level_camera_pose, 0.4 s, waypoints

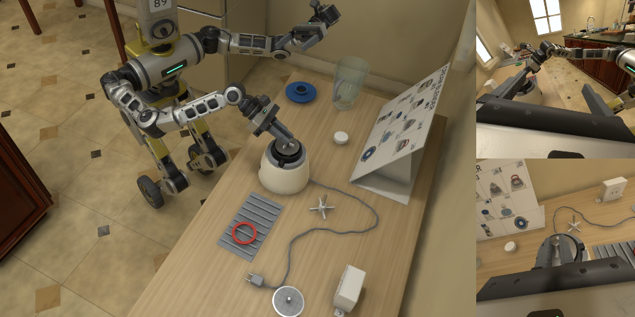R 137 861 792, 76 51 -40, -47 0 -88, 15. L 168 754 1113, -70 12 -70, -61 39 69, 110. Base. Camera 1047, -1 77 64, 100 1 0
R534715448576551460453500412015 L542688528430512430439539569110 B500500500

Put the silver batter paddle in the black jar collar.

R534721448576551460453500412006
